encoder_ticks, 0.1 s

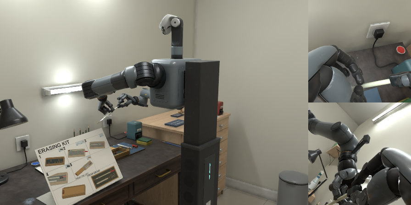R joints 29 21 3 67 118 -83 -84, 611 -107 290, 13 88 -46, 7 46 89, 0, tips 16 36 123, 24 55 124, 6 44 74, -13 40 66. L joints 63 39 -69 90 71 -52 82, 617 -41 245, -34 -58 -74, -90 -3 43, 0, tips 17 -37 108, 24 -51 110, 6 -45 63, -14 -43 56. Torso joints 755. Base. Camera -901 1301 696, 64 -75 -19, -76 -65 0
2379,2290,2082,2815,3392,1109,1097,0,16,36,123,24,55,124,6,44,74,-13,40,66,2765,2496,1258,3069,2857,1454,2986,0,17,-37,108,24,-51,110,6,-45,63,-14,-43,56,755,0,0,2048

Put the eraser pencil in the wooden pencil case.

2380,2288,2079,2814,3389,1112,1101,0,19,50,118,23,42,118,6,44,71,-13,40,63,2765,2496,1258,3069,2858,1454,2985,0,25,-59,97,23,-27,84,6,-45,63,-13,-43,56,755,0,0,2048
